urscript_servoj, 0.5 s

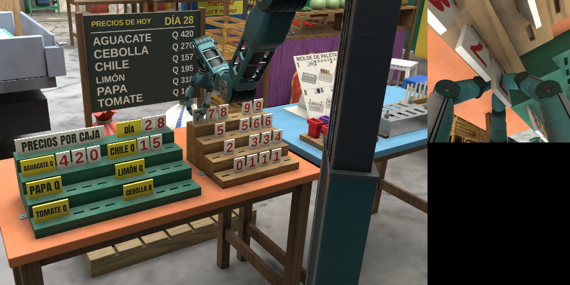R joints 57 29 83 -17 -90 -127, 348 -405 187, 20 17 -97, 33 92 23, 12, tips 0 -14 152, 12 7 153, -13 8 152. Torso joints 808. Base. Camera 60 1063 709, 14 -91 -39, -99 -16 2
servoj([0.9958, 0.5021, 1.4531, -0.3027, -1.5709, -2.2242])
rq_move(234)
set_thumb([0.000, -0.014, 0.152])
set_index([0.012, 0.007, 0.153])
set_middle([-0.013, 0.008, 0.152])
set_torso([0.808])
set_base([0.000, 0.000, 0.0000])

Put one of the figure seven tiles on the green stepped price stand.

servoj([0.9646, 0.5096, 1.5771, -0.3174, -1.7043, -2.2376])
rq_move(243)
set_thumb([0.000, -0.013, 0.153])
set_index([0.012, 0.007, 0.152])
set_middle([-0.007, 0.004, 0.153])
set_base([0.000, 0.000, -0.0006])
